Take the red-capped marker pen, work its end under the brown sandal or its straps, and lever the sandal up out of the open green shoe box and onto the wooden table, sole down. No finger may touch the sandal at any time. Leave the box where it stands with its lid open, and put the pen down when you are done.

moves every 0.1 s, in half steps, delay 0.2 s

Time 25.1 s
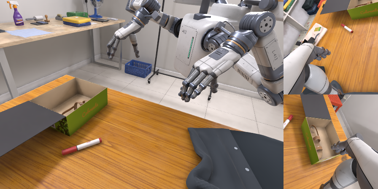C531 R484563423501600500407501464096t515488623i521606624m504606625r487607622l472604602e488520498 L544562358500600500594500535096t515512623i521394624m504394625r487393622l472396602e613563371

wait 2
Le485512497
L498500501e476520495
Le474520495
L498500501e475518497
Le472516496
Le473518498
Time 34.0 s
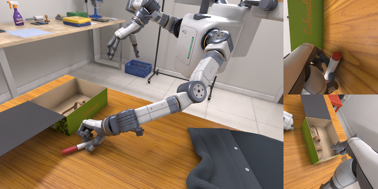C531 R484563423501600500407501464096t515488623i521606624m504606625r487607622l472604602e488520498 L457625350446577465554500416004t518467606i519441608m506457565r490459558l479460553e548577380

L507430542511486494500
L510432555514482492500m500499499r499499499l500499499
R489500509498496501500 L511438567517478489500
R472500519498488504500 L513452576520474490500
R454502533496480505500 L512460581521474489500
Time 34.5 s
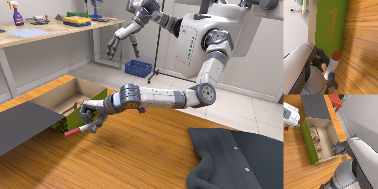C531 R484563423501600500407501464096t515488623i521606624m504606625r487607622l472604602e488520498 L458608359453581466563504422004t518467606i519441608m506455563r490458557l478459552e555577376

R439502542495474506500 L513460583523474487500
R429502549495470509500 L512460581521472489500
R426502552493468510500 L512462581521472489500
R426502552492468509500 L512462581521474489500
R426502552492468509500 L512462581521474489500
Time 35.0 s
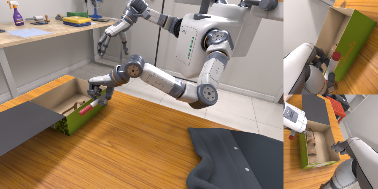C531 R470564432496600496416494447096t515488623i521606624m504606625r487607622l472604602e485525515 L462597381470591473580509441005t518467606i519441608m506455562r490458556l478459551e555578376

R426502552493468510500 L514464580521474489500
R428502550495470509500 L513464579521474489500
R436502544495474509500 L511468570519476488500
R450502533496478508500 L509476554515482491500
R469502522499486506500 L506484534509490495500
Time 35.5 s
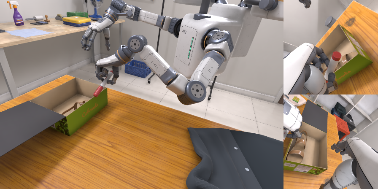C531 R449564445490599486436483425096t515488623i521606624m504606625r487607622l472604602e486534535 L465587404485598486593509464005t518467606i519441608m506455562r490458556l478459551e546578382

R487500510 L503494513503496498500
hold
hold
hold
hold
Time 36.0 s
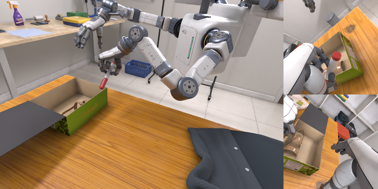C531 R442564450488598483445479419096t515488623i521606624m504606625r487607622l472604602e487536539 L467584413490599492596507474005t518467606i519441608m506455562r490458556l478459551e542577385

hold
R500500497
hold
hold
L497500502
L479500511504500499500
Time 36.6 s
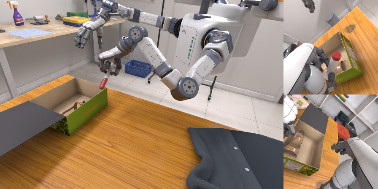C531 R442564450488598483445479419096t515488623i521606624m504606625r487607622l472604602e487536539 L467584413490599492596507473005t518467606i519441608m506455562r490458556l478459551e542577385

L457500523509500498500
L436500532510500497500
L424504536512500496500
L432528530510500497500
L451552518507498500500
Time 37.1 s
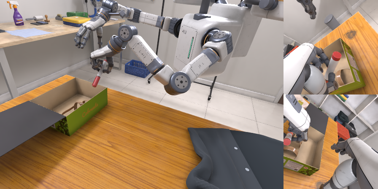C531 R442564450488598483445479419096t515488623i521606624m504606625r487607622l472604602e487536539 L456584418492600498596507474005t518467606i519441608m506455562r490458556l478459551e535574390

L471566502504498499500
L487564490
L493552480
R502502499 L492536473
R508514491499498498500 L491526472
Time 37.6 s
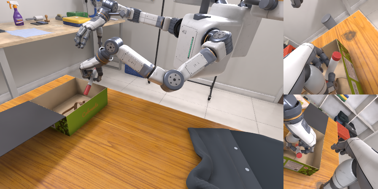C531 R442564450488598483445479419096t515488623i521606624m504606625r487607622l472604602e487536539 L446599420494600503597506476005t518467606i519441608m506455562r490458556l478459551e531576397

R517530482500496500500 L492524473
R523546475500494500500 L492524473498500501500
R531556468500494500500 L491524475497500502500
R533562464500494500500 L491520479494500502500
R534566462500494500500 L493518485490500503500
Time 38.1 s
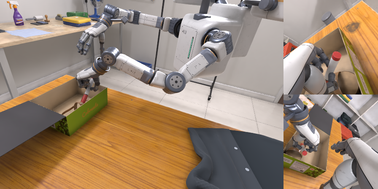C531 R446572445489598482448479417096t515488623i521606624m504606625r487607622l472604602e487539538 L444606412493600503597507475005t518467606i519441608m506455562r490458556l478459551e533577396

R531568461500494500500 L496516488488500504500
R523562465500494500500 L498510494488500504500t501491496i502512493r500499499
R516554468 L498506494488500504500
R505548471 L498508494491500505500
R499546473 L498510494491500505500
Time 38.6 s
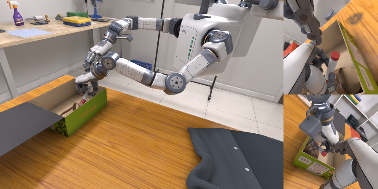C531 R454589435490598482452479415096t515488623i521606624m504606625r487607622l472604602e485546532 L443610408491599493596507475005t518468607i519441608m506455562r490457556l478459551e534578396

R498542474 L498508494490500503500
R497538477
R499534478 L498500501497502502500
R499522486
Rm501504499
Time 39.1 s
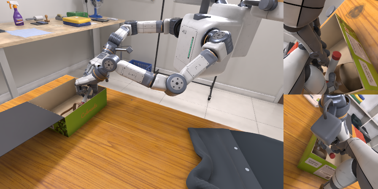C531 R454601428490598482452479415096t515488623i521606624m504603626r487607622l472604602e484552525 L442613406489598486596507475005t518468607i519441608m506455562r490457556l478459551e535579396

Rm501505499 L499492511498502501500
hold
R500502497m501506499
R497506502503494498500
R495508506504490499500m501505498e498486501 L500494510500502503500
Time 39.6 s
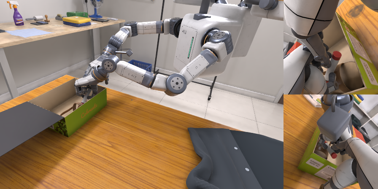C531 R454602427489597480452477415096t515488623i521606624m503605626r487607622l472604602e484554524 L442613405489598486596507475005t518468607i519441608m506455562r490457556l478459551e535579396

R496508505504494499500m501504498 L500494507506504501500
R502508499503500498500 L500494503509508498500
R505508496503504498500 L499494498506508498500
R506506498m500499500 L498494497501506502500
R506504501502502499500m500497501 L499492498498504501500
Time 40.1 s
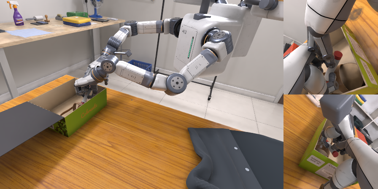C531 R454604428490598481454478414096t515488623i521606624m504611624r487607622l472604602e484553525 L442613406490599492596507472005t519468607i518441608m506455562r490457556l478459551e534578396

R502504503502502499500 L499490498
R502502506m501495502 L500488500500502500500
Rm501494502 L500488500501502502500
R502500506m501493502 L500488500
R502500506m500493502 L501488502
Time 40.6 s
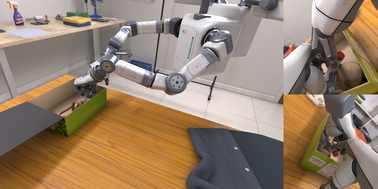C531 R454604428489598481453478415096t515488623i521606624m504611624r487607622l472604602e484554525 L442611406490599492595507469005t518468607i519441609m506455562r490457556l478459551e534577395

R502502506m500492502 L501488502
R502502506m500491502 L500490500500502500500
hold
Rm501491502 L500494500
Rm501490502
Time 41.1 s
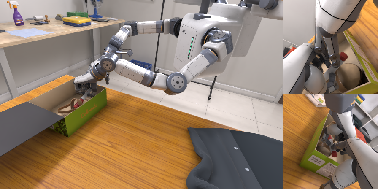C531 R455603429489598481453478415096t515488623i521606624m503609625r487607622l472604602e484553526 L442610406489599492594508468005t518468607i519441609m506455562r490457556l478459551e534577395

hold
hold
Rm502492501
Rm502492501
hold
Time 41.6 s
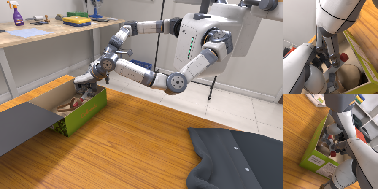C531 R455603429489598481453478415096t515488623i522606624m503606626r487607622l472604602e484553526 L443610406489599492594508467005t518468607i519441609m506455562r490457556l478459551e534577395

Ri499499500
hold
R502496503i498499500m503494501 L500488500
R502480503 L500472500
R502460503 L499452498
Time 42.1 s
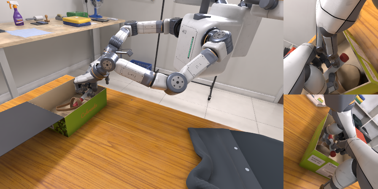C531 R454603429489598481453478415096t515488623i522606624m503605626r487607622l472604602e484553526 L443609406489599492594508467005t518468607i519441609m506455562r490457556l478459551e534577395

R502446503 L499438498
R501432502i498498501 L500426500
R504426502 L502420499
R518432497m503495500 L514426495
R537448486 L536436485
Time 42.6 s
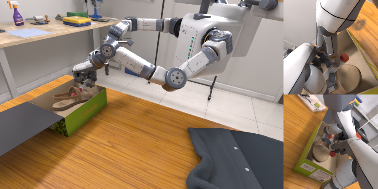C531 R454589429489598481453478415096t515488623i521607624m504605626r487607622l472604602e483547526 L442595406488599492594508467005t518468607i519441609m506455562r490457556l478459551e532572393

R560466477m503496500 L558458473
R574488471i498498500 L571482468
R581500468m502497501 L580496466
R584504468i499497501m502498501 L582500465500498497500
R584512468i499497501 L582506465e569518455
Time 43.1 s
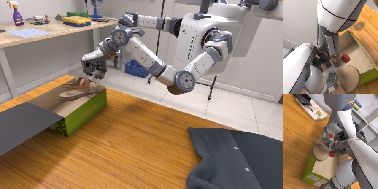C531 R468578424489598481453478415096t515488623i521606624m505604625r487607622l472604602e483540523 L456583400488599492594509467005t518468607i519441609m506455562r490457556l478459551e537571386

R577526469m502498500 L574520468e574518461
R560546477m501499500 L556540475502500499500
R534566489i500496501 L530560487
R515578496i500494501 L512574496
R507584500i500493502m501500500 L504578499
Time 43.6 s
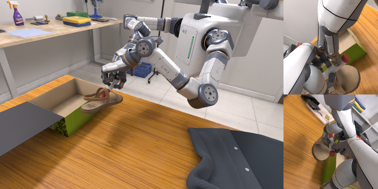C531 R486584416489598481452478415096t515488623i520606624m505605625r487607622l472604602e482542513 L474590393488599492594509468005t518468607i519441609m506455562r490457556l478459551e556577376

R503578500i500492502 L502572499
R503566500i500491503 L500560500
R501548502i499490503m501500500 L498542501502498499500
R501528502i499491502 L499522498
R500516500 L499510498
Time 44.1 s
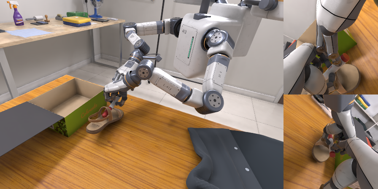C531 R487603416490598481453478415096t515488623i521601625m505606625r487607622l472604602e483554512 L475609393489599492594508468005t518468607i519441609m506455562r490457556l478459551e564585378

R500512497i499493501m501499500 L500508500
R499514498m501499501 L500510500
R500514500i499493502 L501510502
R500514500i499492502m501498501 L501510502500498497500
R500512500m501497501
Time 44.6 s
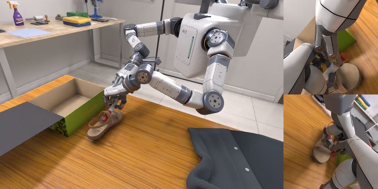C531 R487605415489597480453477415096t515488623i521600626m504608625r487607622l472604602e483556511 L475612392488599492595509469005t518468607i518441608m506455562r490457556l478459551e565586378

R499508498m502496501 L501508504
R499504498i498496500m502495501 L501508504
R498502497i498498500m503494501 L502508503
R496500495i497499500 L502508503
R498500497i497499500 L502508503
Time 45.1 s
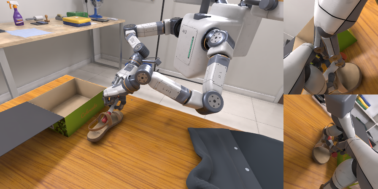C531 R487605414489597480453478415096t515488623i522595627m503608625r487607622l472604602e484556510 L475612391489599492595508470004t517468607i518441608m506455562r490457556l478459551e565586378

R499500498i497500500m503495501
Ri498502499
hold
hold
Ri498503499
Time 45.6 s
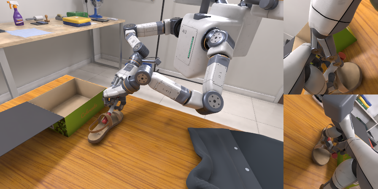C531 R487605413490598481453478415096t515488623i520594627m504607625r487607622l472604602e484556509 L475613391489599492595508470005t518468607i518441608m506455562r490457556l478459551e565586378

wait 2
Ri499501500m502495501
R500500503
R500480513i499499500
R501454527m501496501
R489440541i500502500m499500500 L501500502503500498500
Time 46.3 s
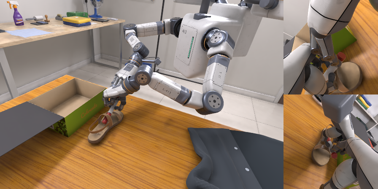C531 R487605413490598481453479415096t515488623i520597626m505606625r487607622l472604602e483556509 L475613391489599492595508470005t518468607i519441608m506455562r490457556l478459551e565586378

R473438551i502507499m498503499 L500494500508498497500
R458444557i502509498m498504499 L499490498510498497500
R448450560 L499488498510500497500
R442452562 L499490498510500497500
R440452563 L500490500510500497500
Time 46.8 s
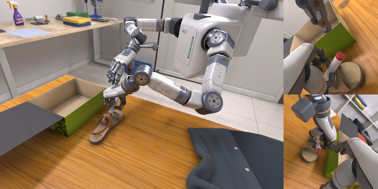C531 R481590425490598482453479414096t515488623i521602625m504605625r487607622l472604602e483546522 L475612391491600497595508471005t518468607i519441608m506455562r490457556l478459551e564586378

R448458557 L502488503512500496500
R455464550 L502490506514500495500
R472478532 L505484514514500495500
R489492511 L509474521512500496500
L516466533
